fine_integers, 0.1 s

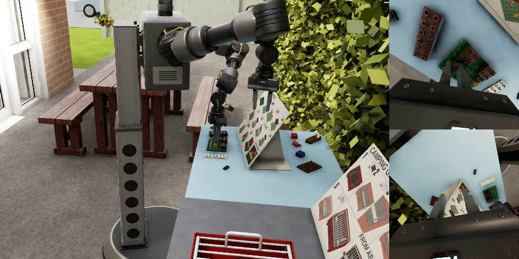R 395 -300 318, 0 0 -100, -86 51 0, 41. L 309 58 33, 0 1 -100, 24 -97 -1, 15. Base. Camera -80 -1591 804, 15 90 -40, 99 -15 3
39503,-29970,31753,-15610,27223,-3,4057,30874,5823,3274,-31097,-3812,19,1453,0,0,0

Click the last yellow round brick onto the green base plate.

39508,-29967,31745,-15610,27224,-6,4057,30886,5812,2963,-31099,-3812,15,47,1,0,5
